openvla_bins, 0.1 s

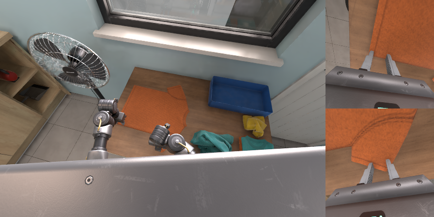R -15 221 769, 0 48 88, 97 21 -11, 36. L -274 89 840, 0 48 88, 97 21 -11, 35. Base. Camera 800, 0 -48 -88

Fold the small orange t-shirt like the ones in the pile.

128 128 129 128 128 128 83 128 128 129 128 128 128 82 128 128 128
